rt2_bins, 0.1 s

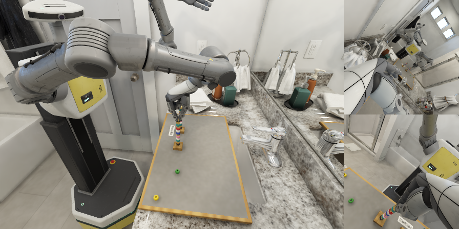R 601 -122 166, 0 -1 -100, -98 -19 0, 0, tips 17 43 134, 18 53 135, 7 49 68, -11 46 60. L 609 230 551, 50 -85 -19, -77 -53 35, 104, tips 9 10 133, 25 -112 135, 7 -113 135, -11 -113 131. Base. Camera 717 -609 512, -23 80 -55, 97 26 -2

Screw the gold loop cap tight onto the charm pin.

0 128 128 128 128 128 87 254 128 128 128 128 128 128 128 128 128 128 128 128 128 128 128 128 128 128 0 128 128 128 128 128 128 128 128 128 128 128 128 128 128 128
